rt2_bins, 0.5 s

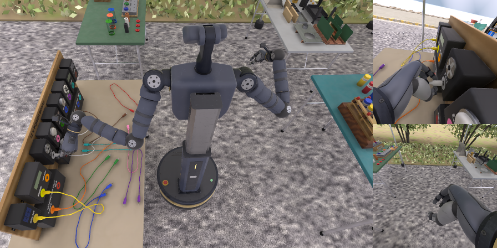R 407 -398 1117, 18 50 -85, 94 -34 0, 13, tips 15 27 124, 16 67 126, 6 43 74, -10 40 66, -22 39 60. L -151 738 982, -19 69 -70, 96 26 0, 5, tips 6 -35 121, 15 -66 125, 7 -45 63, -10 -42 56, -22 -42 51. Base. Camera -717 176 2057, 56 -9 -82, -8 -100 6

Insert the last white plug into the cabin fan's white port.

0 128 128 128 128 128 128 221 128 128 128 128 128 128 128 128 128 128 128 128 128 128 128 128 108 130 141 131 81 228 134 132 130 128 128 128 128 129 135 128 129 133 128 130 132 128 128 128
